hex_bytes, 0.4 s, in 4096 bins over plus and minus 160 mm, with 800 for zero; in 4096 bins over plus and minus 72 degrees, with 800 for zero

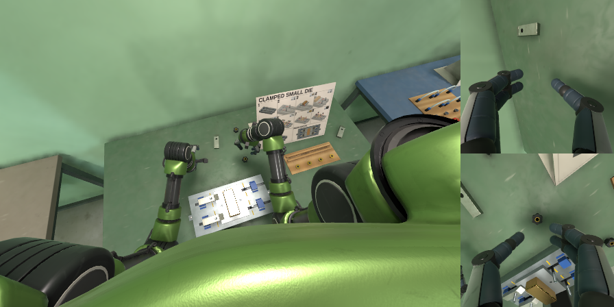R 82 722 369, 2 100 5, 96 -1 -27, 40, tips 0 -30 146, 12 27 146, -12 28 147. L -173 748 350, 6 77 64, 0 64 -77, 45, tips 0 31 146, 12 -30 147, -12 -30 147. Base. Camera 855, 0 90 43, 100 0 0

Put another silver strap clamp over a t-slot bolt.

7ED86E81F80F7D5831AD58008008008008008008008008009456EC9586666F039AA4A800800800800800800800800800800800800
